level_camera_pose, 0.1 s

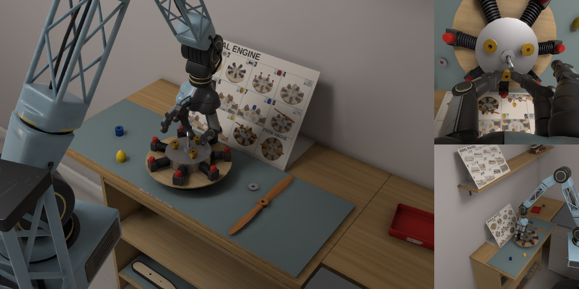R -47 830 1185, -6 100 4, -81 -7 58, 15, tips 0 -21 175, 30 95 176, 0 18 178, -30 102 174. Base. Camera 1844, 1 59 81, 100 -1 0
R488708546494600504419493558015t500500500i500500500m500500500r500500500 B500500500

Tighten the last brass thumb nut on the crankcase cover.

R488707546494600504419493559003t500499500m500500501r500501500
